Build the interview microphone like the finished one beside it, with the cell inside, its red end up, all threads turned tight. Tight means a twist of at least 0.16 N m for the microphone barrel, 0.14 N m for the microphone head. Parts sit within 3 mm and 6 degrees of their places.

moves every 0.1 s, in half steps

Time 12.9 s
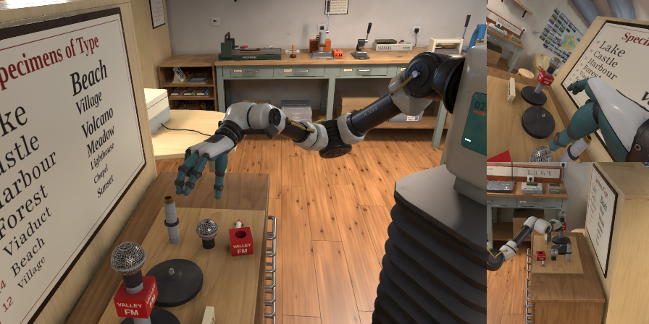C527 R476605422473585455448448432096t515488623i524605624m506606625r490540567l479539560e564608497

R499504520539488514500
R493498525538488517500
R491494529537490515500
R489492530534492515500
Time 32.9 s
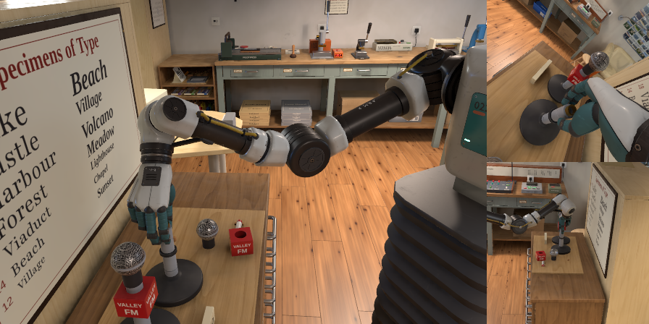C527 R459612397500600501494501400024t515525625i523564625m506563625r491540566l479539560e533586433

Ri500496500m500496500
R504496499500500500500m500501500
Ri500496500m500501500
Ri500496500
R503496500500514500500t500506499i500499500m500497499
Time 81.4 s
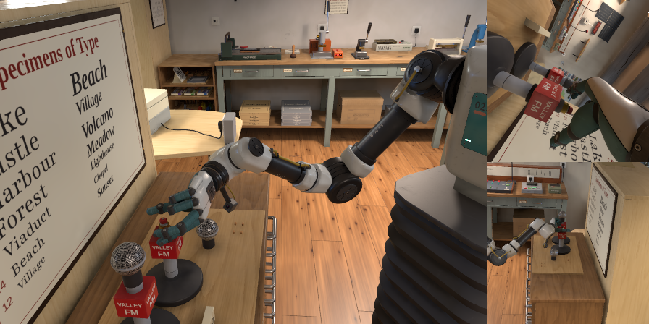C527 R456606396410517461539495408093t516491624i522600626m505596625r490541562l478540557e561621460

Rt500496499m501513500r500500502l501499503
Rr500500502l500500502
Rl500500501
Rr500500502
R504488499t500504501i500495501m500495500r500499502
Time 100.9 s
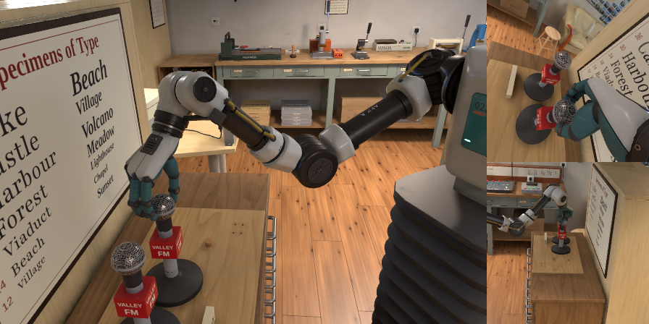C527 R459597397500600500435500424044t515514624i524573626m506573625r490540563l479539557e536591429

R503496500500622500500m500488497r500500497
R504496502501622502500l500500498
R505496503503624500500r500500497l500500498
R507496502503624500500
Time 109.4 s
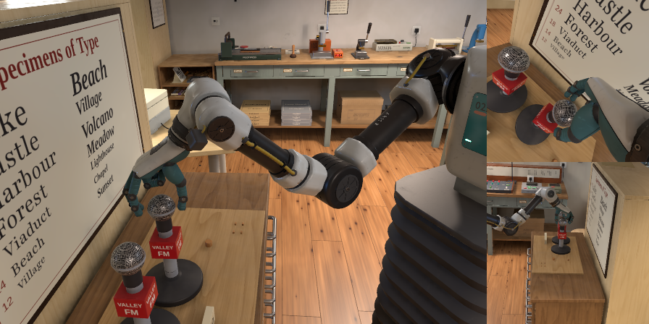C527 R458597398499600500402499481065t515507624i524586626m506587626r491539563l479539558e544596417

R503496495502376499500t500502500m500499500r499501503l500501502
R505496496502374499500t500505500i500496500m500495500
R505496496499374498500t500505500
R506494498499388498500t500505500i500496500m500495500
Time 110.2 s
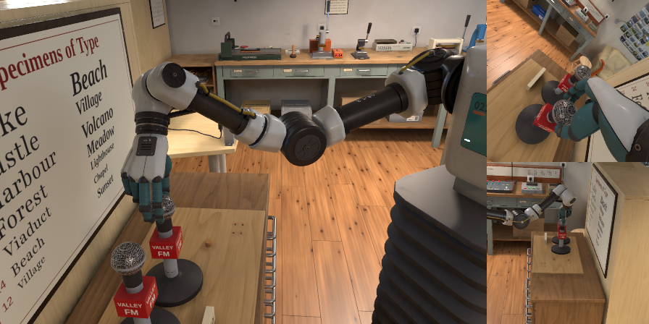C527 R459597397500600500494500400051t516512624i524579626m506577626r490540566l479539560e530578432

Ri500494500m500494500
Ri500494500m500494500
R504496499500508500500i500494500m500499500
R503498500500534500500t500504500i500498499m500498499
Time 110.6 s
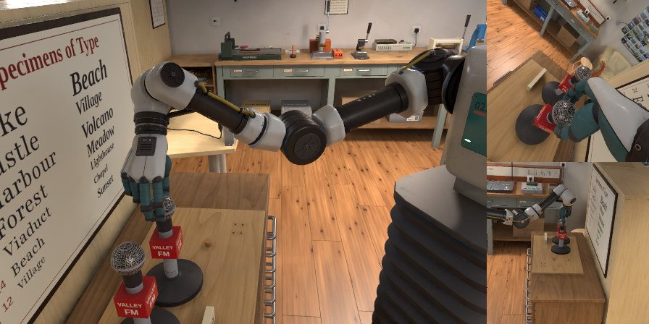C527 R459597397500600500494500400048t515510624i524573626m506573626r490540566l479539560e530578432

R501498502500564500500t500512499i499496499m500495498r500500498l500500498
R503498503501594502500t501519498i499493498m500491497r500500497
R503496503501614502500t501519498i499491498m500491497l501500497
R503496500500622500500i499489498m500489497r500500497
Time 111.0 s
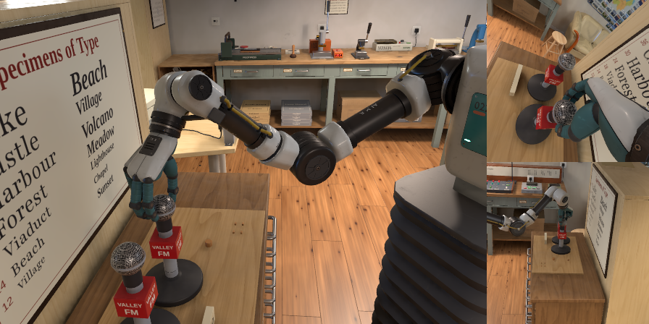C527 R459597397500600501442500418044t515514624i524573625m506573626r490540564l479539558e536591429

R503496500500624500500r500500497l501501498
R504496502500624500500l501500498
R504496502500624500500t502518497r500500497l500500498
R506496500500622500500
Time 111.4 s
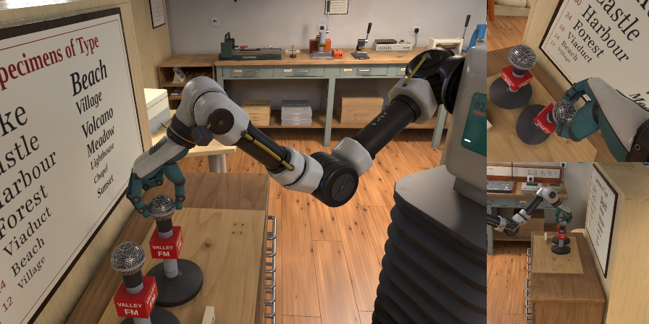C527 R458597398500600499401500488044t515514624i525573625m507573626r490540561l479540555e545595416

R507496502503622500500r500501497l500500498
R507496499503622500500
R507496499502616499500t501513499i498492499m499491498r500500498
R507496499502602499500t500504500i499497500m500497500r500499501
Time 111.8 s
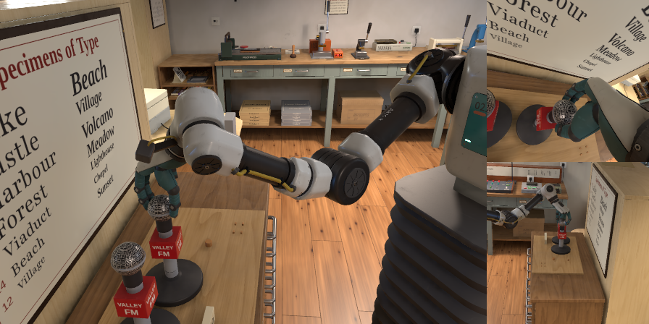C527 R459597398499600499423500564044t516514624i525573626m506573626r490541558l479540553e545586407

R506496498502580499500t500499500i500501500m500501500l500500501
R506496498502522499500t500497500i501503500m500503500
R504496499500462500500t500495500i500505500m500505500
R503498497500414500500t500490500i500513499m500514499r500500502l500500502
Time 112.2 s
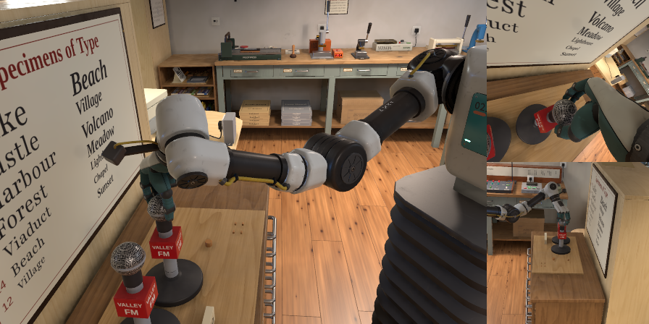C527 R459597398500600500443500582049t516512624i525576626m506576626r490540559l478540554e543581406

R502496499500394500500t499495500i499511499m500512499l501499504
R502496499500382500500t500499499i499507499m500507499r500501504
R502496499500380500500t500502500i499501500r500501504l501500503
R500496497501378502500l500500502
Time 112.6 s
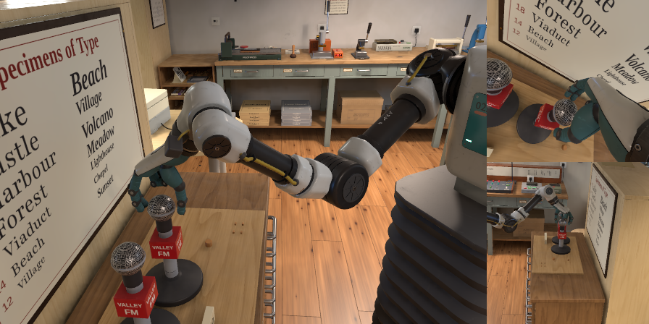C527 R459597398500600500401500515065t515507624i524587625m506587625r490540563l479539558e546594412

R502496496501378502500m500499500r500500502
R503498495500376500500r500500502l500500501
R505496496500376500500t500505500i500495500m500495500
R505496496500376500500
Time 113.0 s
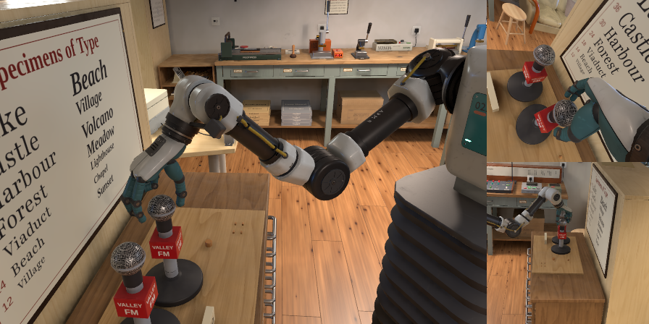C527 R459597397500600501422500437063t515508625i524586625m506586625r490541566l479539559e540594425

R506496498500378500500i500495500m500495500
R506494498499390498500t500504500i500495500m500495500
R506494498499412498500t500504500i500495500m500495500
R506494498499444498500i500495500m500495500
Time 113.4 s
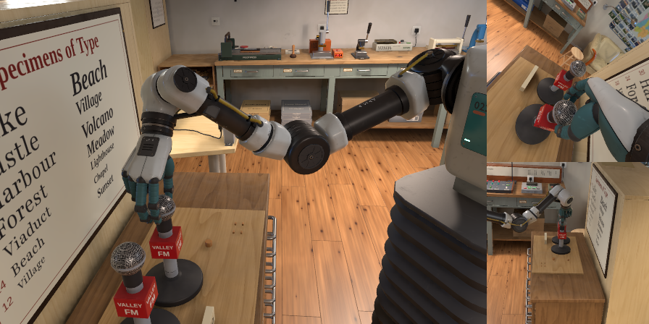C527 R459597397499600500484500401052t516512625i524579625m506579625r490541566l479539560e531581432

R504496499t499499500i500495500m500495500
Rt499499500i500495500m500495500
R504496499500500500500i500495500m500495500
Ri501500500m500495500
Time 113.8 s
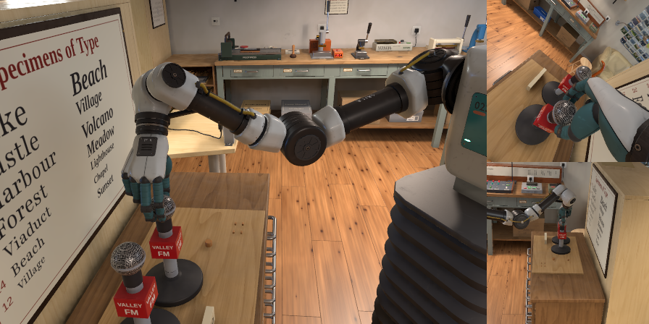C527 R459597397499600500495500400048t515511625i524574625m506574625r490541566l479539560e530578432

R503496500500512500500t500507499i500498499m500498499
R501498502500540500500t501514498i499496499m500496498r500500497l500500498
R501498502500572500500t501520497i499492498m500493497l501500497
R503496500500598500500t501518498
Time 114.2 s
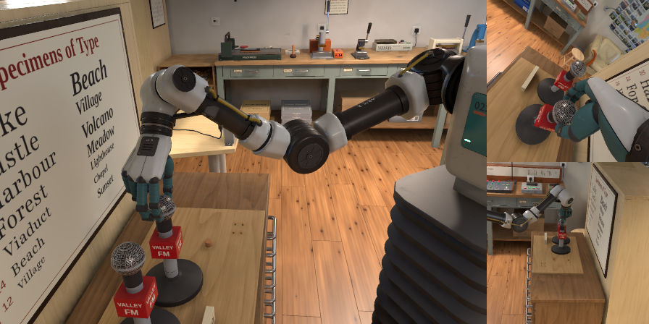C527 R459597397500600500471500404045t515514624i524574625m506574625r490541564l479539558e533585432

R502496499501612502500t501518498i499490499m500490498r500500497l501501497
R502496499501618502500
R503496500500606500500r500500497l500500498
R503496500500582500500r500500497l500500498
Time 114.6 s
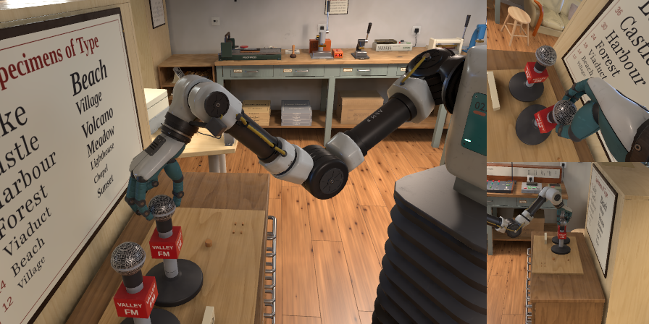C527 R459597397499600500418500442044t514514624i524573625m507573625r491541561l479540555e541595423

R503496500503558500500
R504496502503548500500t505518498r499501497l500501498
R504496502502540499500
R504496499500492500500
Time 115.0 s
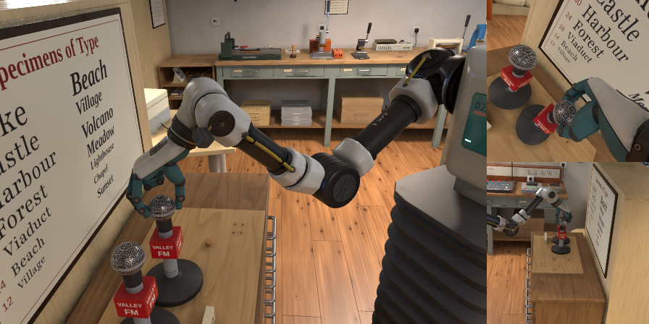C527 R459597397499600500402500482044t512514624i525573626m507574626r490541558l479541553e545596417

Rt507518498m499489497r500501498l500501498
hold
hold
hold
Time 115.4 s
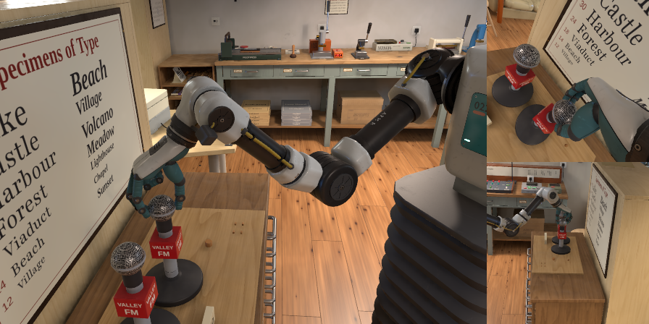C527 R458597398499600500404499472044t517514625i524573626m506573626r490542556l478542551e544596418

R505494496t501513499i499493499m500493498r500501500
R503492497t500504500i500498500m500498500r500501500
R503490497t500499500i500501500m500501500r500499500
R504486499t501497500i500504500m500503500r500499500
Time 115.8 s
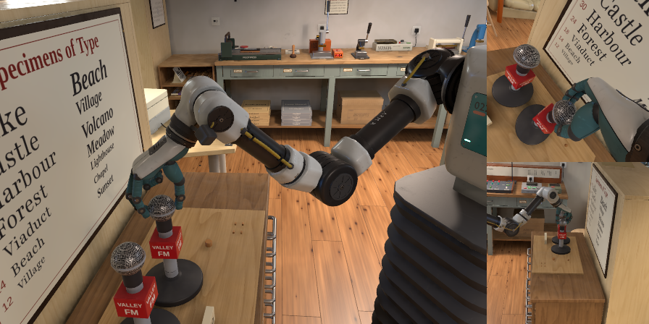C527 R458597398500600500404500472047t516513625i524574626m506574626r490542556l478542551e544595418

R506474498t501495500i500507500m500507500r500499501l500500501
R504460499t500483499i500521499m500521499r500499502l500500503
R508440506498500504500t499483499i500521499m500523499r500499506l500499503
R513426521498500510500t499489499m500516499r500499505l501498506
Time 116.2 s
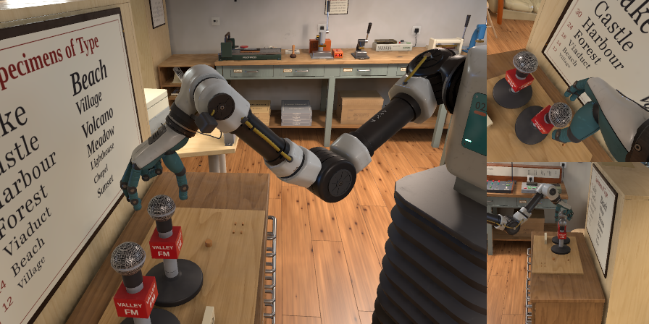C527 R459590398499600500404499472078t516499625i524592626m506592626r490541558l478541553e542592418

R527430546493500522500t499497500i499505500l500499503
R540446571489500530500r500500502
R548460586486500536500r500500502l500500502
R549464587486500539500
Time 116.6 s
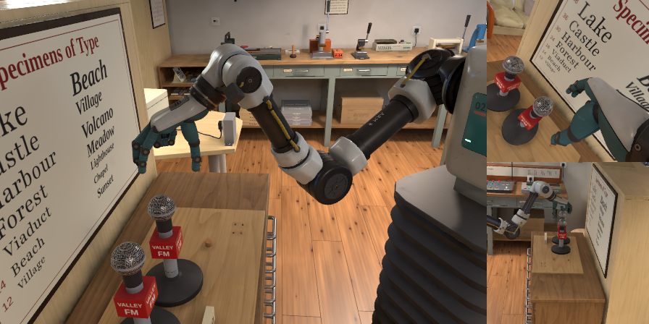C527 R464579409480598494406479473087t515496624i523597626m506598625r490540563l478540556e543600426

R544470578488500535500r500500502
R541478565489500530500r500500502l501500501
R527496540493500519500r500500502
R516510518l500500501
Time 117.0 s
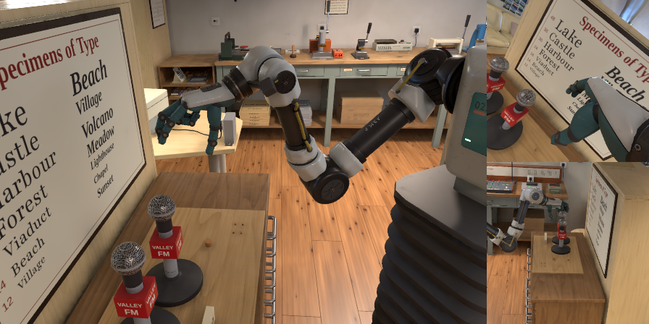C527 R471575423460591487413458475087t515496624i523597626m506598625r490540565l479540559e548610444

R507512502500498503500l500499501
R503504497
R502498496500500500500
R502496499
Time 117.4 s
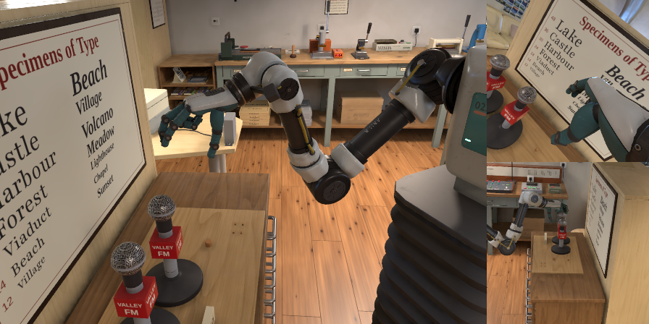C527 R471577423460590486413457474087t515496625i523597626m506598625r490540566l479539560e549612446

hold
R499498493500500497500t500502500m500498500
R492500478503498492500t500508501i500497500m500496500r500500499l500500499
R480502459507496483500t500504500i500496500m500495500r500500501l501500500
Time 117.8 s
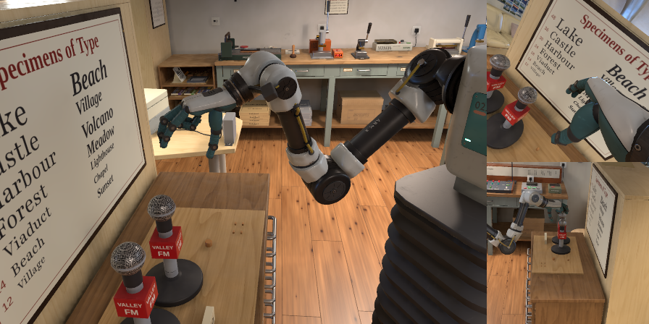C527 R470577422462591486412460474083t515498625i523597626m506596625r490540566l479539559e548611443

R470504438512494474500t500503500m500496500
R463506424514492467500t500502499i500496499m500495500r500500501l500500501
R460508418515490466500t500503500i500496500
R462510422515490466500t500502500i500499500m500498500
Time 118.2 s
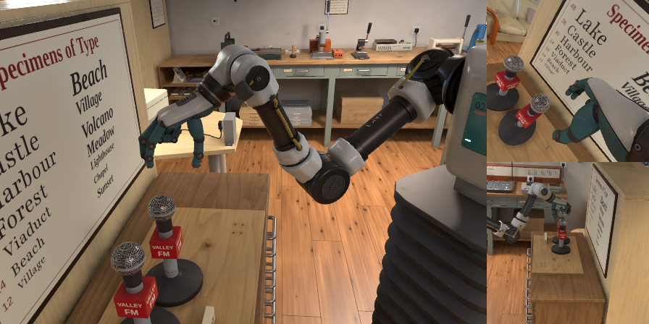C527 R464580409482598493408480467073t515503624i523591625m506590625r490540566l479539560e542599427

R465512427514492467500t500509501i500496501m500495500r500500498l500501498
R476516444510494475500t500501500i500499500m500499500r499500500l501500500
R487522466m500501500
R497520487502498496500m500502500r500500501l500500501
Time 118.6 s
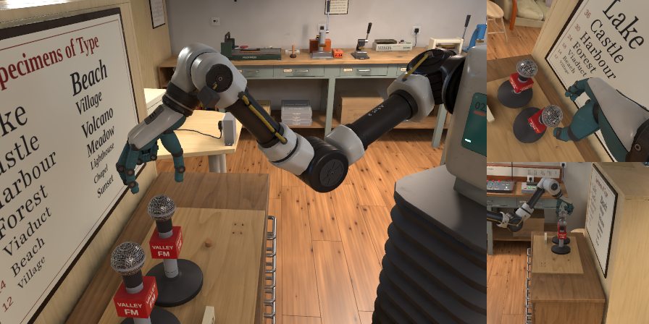C527 R459583398500600500407500462068t515506625i523589626m506588625r490540566l479539560e538587419

R503510497500500500500
Rt500499500
hold
R503498497
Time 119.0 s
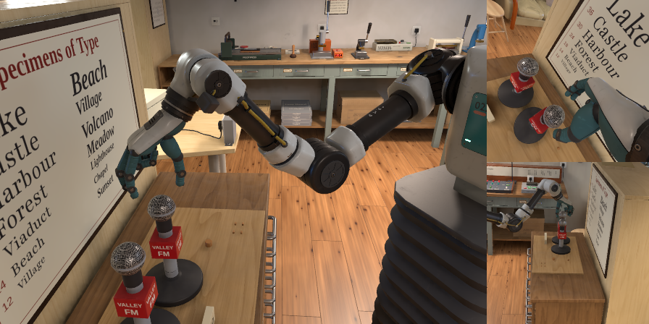C527 R459585398500600500408500462070t515504625i523589625m506589625r490540566l478539560e539588419

R503500497t500499500
R503514497t500504500i500498500m500497500r500500499l500500499
R502528499t500503500i500496500m500495500r499500500l501500500
R502538499t500504500i500495500m500495500
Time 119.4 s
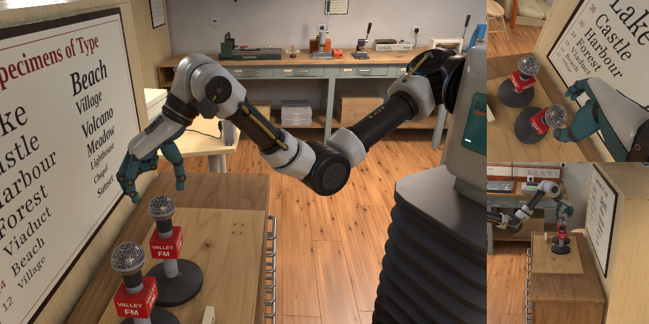C527 R458588397500600500408500462066t515506625i523588625m506587625r490540566l479539559e540590419

R502538499t500503500i500495500m500495500
R503534497t500503500i500495500m500495500
R504530499t500503500i500495500m500495500r501500500
R504518499t500503500i500495500m500495500
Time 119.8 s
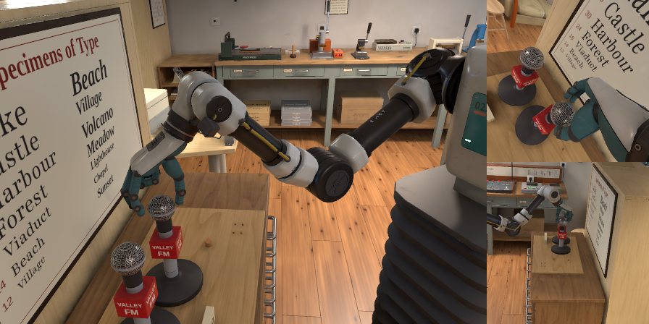C527 R458596397500600500408500462057t515509625i523581625m506581625r490540566l479539560e542595420

Rt500504500i500495500m500495500
Rt500504500i500495500m500495500
Rt500504500i500495500m500495500
Rt500499500i500495500m500495500
